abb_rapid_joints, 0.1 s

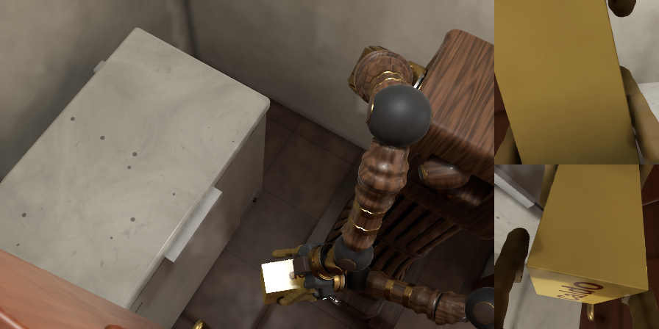R joints 144 -12 16 117 106 34 -43, 471 -201 1097, 37 -44 -82, 76 64 0, 86. L joints 57 -3 67 69 -80 62 145, 473 -202 1025, 60 -71 37, -77 -64 0, 63. Torso joints 525. Camera 665 -163 2186, -32 -21 -93, -53 85 -1
T_ROB_R: MoveAbsJ [144.3,-12.1,16.2,117.2,106.2,34.3,-43.4], vmax, fine, tool0;
T_ROB_R: g_MoveTo 86.3;
T_ROB_L: MoveAbsJ [57.2,-2.7,66.6,68.6,-79.6,61.7,144.6], vmax, fine, tool0;
T_ROB_L: g_MoveTo 63.2;
Set_torso [525.1];

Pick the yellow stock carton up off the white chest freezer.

T_ROB_R: MoveAbsJ [148.7,-7.9,18.3,117.4,109.7,38.7,-50.1], vmax, fine, tool0;
T_ROB_L: MoveAbsJ [57.4,-2.6,66.7,69.0,-79.5,61.7,144.2], vmax, fine, tool0;
T_ROB_L: g_MoveTo 58.5;
